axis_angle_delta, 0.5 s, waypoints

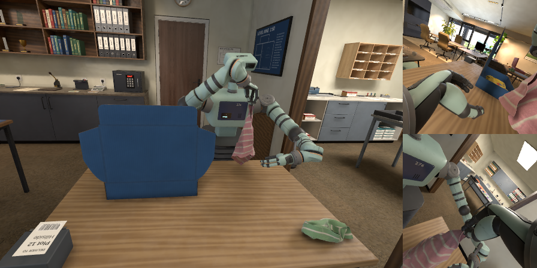R 436 -15 397, -7 17 -98, -34 92 18, 0, tips 11 39 103, 19 41 105, 3 37 103. L 562 38 161, -65 -66 -38, -71 70 0, 43, tips 12 -12 105, 18 -67 105, 3 -68 105. Base. Camera 1302 -373 566, -93 14 -35, 13 99 5

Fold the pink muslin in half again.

right position: -0.1 0.0 0.1; rotation: -0.15 -0.54 -0.83 0.5; thumb: 0.4 2.0 -1.0; index: -0.3 -1.8 -0.9; middle: 0.1 -0.4 -0.2
left position: -2.4 0.0 2.2; rotation: 0.08 -0.03 1.00 12.5; gripper: 2.4; thumb: 0.1 -0.9 -0.1; index: 0.0 0.7 0.0; middle: 0.0 0.6 -0.1
base: 0.0 0.0 0.0
